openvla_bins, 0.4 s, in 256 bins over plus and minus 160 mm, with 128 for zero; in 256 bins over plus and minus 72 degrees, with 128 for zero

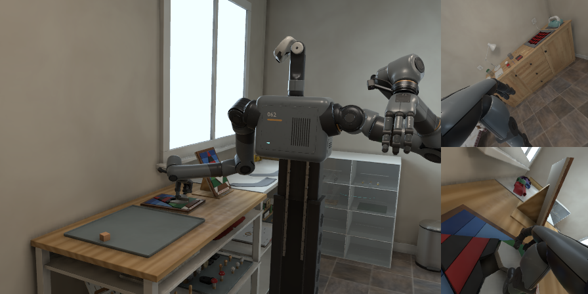R -197 262 1957, -3 99 15, 49 -11 86, 24, tips 18 19 108, 26 73 109, 6 45 65, -13 42 58. L 436 -6 950, -3 99 15, 44 -12 89, 96, tips 17 13 122, 29 -106 123, 6 -107 125, -18 -107 121. Base. Camera 603, 3 -99 -15

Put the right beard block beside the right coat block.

128 132 128 128 128 128 23 128 128 128 128 128 128 128 128 128 128 128 128 128 128 128 128 128 128 255 128 128 128 128 128 128 128 128 128 128 128 128 128 128 128
